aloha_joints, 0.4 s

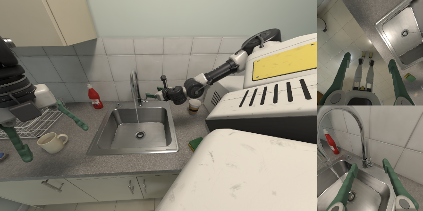R joints -13 110 5 128 8 -54 100, 617 -513 207, 90 -21 -37, -16 -97 16, 82. L joints 149 0 -101 83 -84 35 172, 513 -2 308, 0 0 -100, 0 -100 0, 124. Torso joints 487. Camera 162 -64 586, 53 -58 -61, -74 -67 0
[2.596, -0.006, -1.754, 1.457, -1.462, 0.615, 3.008, 1.00, -0.219, 1.920, 0.080, 2.227, 0.145, -0.939, 1.740, 0.66, 0.487]

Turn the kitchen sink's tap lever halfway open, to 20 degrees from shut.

[2.593, -0.006, -1.755, 1.460, -1.460, 0.612, 3.011, 1.00, -0.231, 1.925, 0.084, 2.224, 0.152, -0.942, 1.740, 0.66, 0.488]
